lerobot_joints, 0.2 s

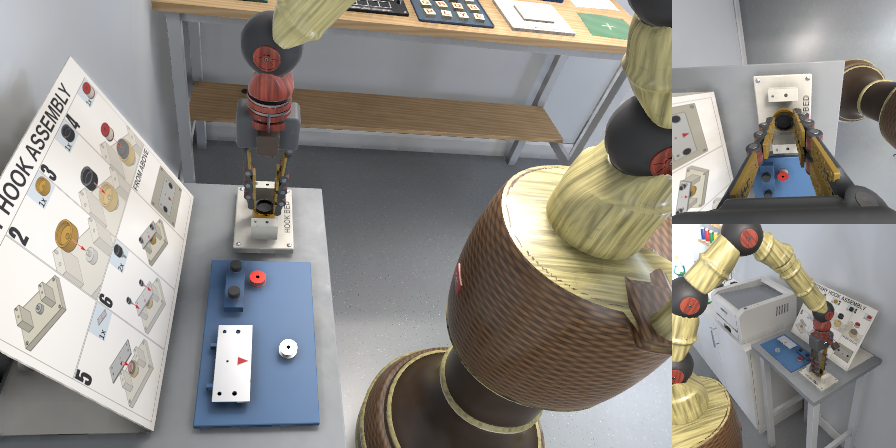R joints -1 24 16 103 0 37 -100, 579 10 58, 0 0 -100, -98 -18 0, 29. Torso joints 243. Camera 478 633 658, -3 -70 -71, -99 -9 13
{"j1.pos": -1.0, "j2.pos": 23.9, "j3.pos": 16.4, "j4.pos": 103.0, "j5.pos": 0.1, "j6.pos": 36.6, "j7.pos": -99.5, "grip.pos": 22, "t1.pos": 243.4}

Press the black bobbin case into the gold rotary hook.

{"j1.pos": -1.0, "j2.pos": 24.8, "j3.pos": 17.0, "j4.pos": 102.8, "j5.pos": 0.2, "j6.pos": 35.4, "j7.pos": -99.6, "grip.pos": 16, "t1.pos": 242.7}
